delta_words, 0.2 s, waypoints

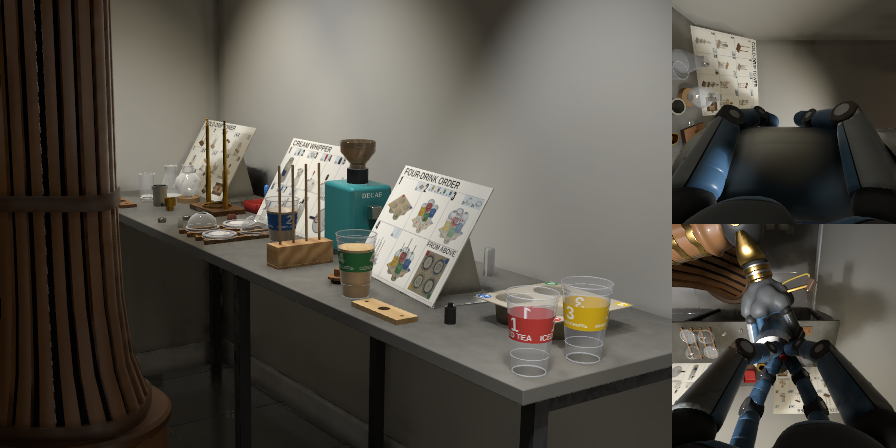R -862 31 3235, -2 100 0, 22 0 98, 11, tips 0 -16 179, 15 0 179, 0 15 180, -15 0 180. L -801 180 3268, 68 -1 74, -53 -71 47, 39, tips 0 33 175, 25 2 173, -3 -26 173, -25 -2 172. Base. Camera 604, 0 19 98, 100 -1 0

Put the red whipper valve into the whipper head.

R right 0 open 6t500495499i506500499m500505499r495500499 L up 1 tipaway 0 close 15t499475486i483483492m520518491r515520493 B500500500
